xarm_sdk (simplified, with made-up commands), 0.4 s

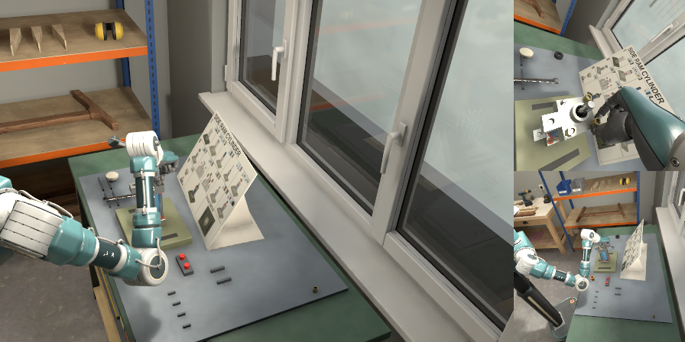R 565 -150 1004, 4 0 -100, 100 9 4, 1, tips 15 36 125, 16 59 125, 7 45 70, -10 41 62, -22 41 56. Base. Camera -525 -883 1920, 77 30 -56, 40 -92 6
arm.set_servo_cartesian([565.2, -149.6, 1003.8, 177.5, 0.0, 95.1])
arm.set_gripper_position(7)
arm.move_thumb(14.5, 36.2, 124.5)
arm.move_index(16.0, 59.0, 125.2)
arm.move_middle(6.9, 45.1, 69.8)
arm.move_ring(-10.2, 41.5, 61.5)
arm.move_little(-22.0, 41.3, 55.6)
base.move(0.0, 0.0, 0.0)

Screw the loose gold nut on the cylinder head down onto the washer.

arm.set_servo_cartesian([565.4, -149.6, 1004.0, 177.4, 0.0, 95.0])
arm.set_gripper_position(67)
arm.move_thumb(14.2, 32.1, 124.6)
arm.move_index(17.6, 64.1, 125.3)
arm.move_middle(6.9, 45.0, 69.0)
arm.move_ring(-10.3, 41.4, 60.8)
arm.move_little(-21.3, 41.3, 54.7)
base.move(0.0, -0.1, 0.0)
